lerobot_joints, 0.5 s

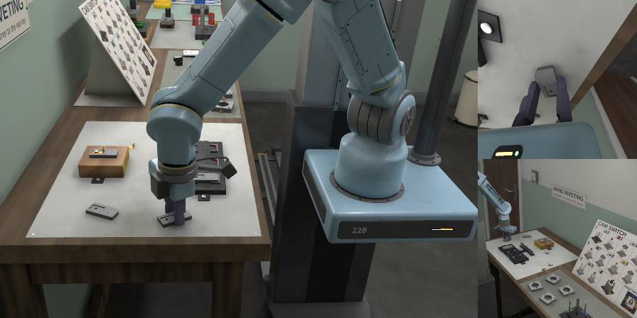R joints 45 36 -26 113 14 43 -37, 259 -419 14, -1 0 -100, 88 47 -1, 27. Torso joints 476. Camera 950 -388 510, -87 9 -48, 8 100 5
{"j1.pos": 45.1, "j2.pos": 35.9, "j3.pos": -26.1, "j4.pos": 113.4, "j5.pos": 13.8, "j6.pos": 42.6, "j7.pos": -36.6, "grip.pos": 38, "t1.pos": 476.3}

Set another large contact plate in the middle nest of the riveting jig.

{"j1.pos": 44.6, "j2.pos": 34.7, "j3.pos": -26.8, "j4.pos": 113.5, "j5.pos": 12.8, "j6.pos": 43.7, "j7.pos": -36.3, "grip.pos": 0, "t1.pos": 476.4}
